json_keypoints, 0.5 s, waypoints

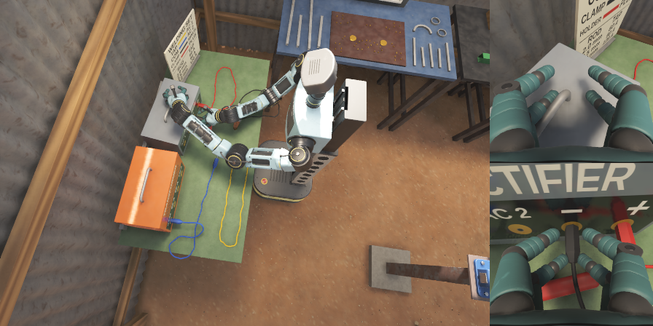R 567 -1 875, 76 -13 -64, -16 -99 1, 26, tips 19 -21 131, 19 21 131, -19 14 130, -19 -11 128. L 692 -54 1006, 39 -76 -52, -89 -46 0, 40, tips 19 28 131, 19 -28 131, -19 -25 130, -19 28 131. Base. Camera 306 642 2204, 0 -31 -95, -99 -14 5
{"right": {"points": [475.7, 14.1, 951.6, 570.3, 21.3, 874.6, 562.8, -24.2, 875.0], "thumb": [18.6, -21.5, 131.2], "index": [18.6, 20.9, 130.9], "middle": [-18.6, 14.4, 129.7], "ring": [-18.6, -11.1, 128.4]}, "left": {"points": [644.6, 37.3, 1068.3, 665.1, -67.2, 1005.5, 718.1, -39.9, 1005.6], "thumb": [18.6, 27.8, 131.1], "index": [18.6, -28.0, 131.1], "middle": [-18.6, -24.6, 130.2], "ring": [-18.6, 27.9, 130.9]}, "base": [0.0, 0.0, 0.000]}

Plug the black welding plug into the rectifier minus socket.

{"right": {"points": [466.1, 15.3, 968.1, 561.1, 22.0, 891.4, 553.3, -23.5, 891.7], "thumb": [18.6, -21.6, 131.2], "index": [18.6, 21.1, 131.0], "middle": [-18.6, 15.0, 129.5], "ring": [-18.6, -11.9, 128.3]}, "left": {"points": [643.3, 35.1, 1071.0, 664.8, -69.1, 1008.2, 717.2, -41.4, 1008.0], "thumb": [18.6, 27.9, 131.0], "index": [18.6, -27.7, 131.1], "middle": [-18.6, -8.3, 126.6], "ring": [-18.6, 28.0, 130.9]}, "base": [0.0, -0.1, 0.000]}
